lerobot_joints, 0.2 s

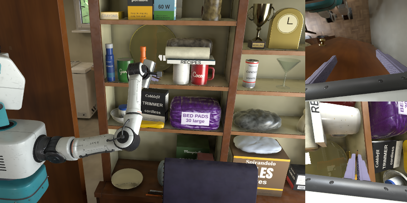R joints 22 103 26 87 -94 73 112, 463 -608 684, 89 -24 -39, -33 25 -91, 6. L joints 162 20 -140 60 -30 115 -157, 406 241 638, 0 0 -100, 0 100 0, 128. Torso joints 384. Camera -782 -738 1047, 92 11 -37, 12 -99 0
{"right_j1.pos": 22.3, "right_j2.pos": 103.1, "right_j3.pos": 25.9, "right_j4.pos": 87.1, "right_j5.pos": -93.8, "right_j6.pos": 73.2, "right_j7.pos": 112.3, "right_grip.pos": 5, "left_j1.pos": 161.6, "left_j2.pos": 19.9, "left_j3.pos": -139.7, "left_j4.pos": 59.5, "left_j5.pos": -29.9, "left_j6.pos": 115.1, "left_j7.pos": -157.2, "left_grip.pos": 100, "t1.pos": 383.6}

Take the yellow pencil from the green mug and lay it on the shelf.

{"right_j1.pos": 21.9, "right_j2.pos": 102.7, "right_j3.pos": 25.5, "right_j4.pos": 88.8, "right_j5.pos": -94.5, "right_j6.pos": 72.2, "right_j7.pos": 113.8, "right_grip.pos": 0, "left_j1.pos": 161.6, "left_j2.pos": 19.9, "left_j3.pos": -139.7, "left_j4.pos": 59.5, "left_j5.pos": -29.9, "left_j6.pos": 115.1, "left_j7.pos": -157.2, "left_grip.pos": 100, "t1.pos": 383.6}
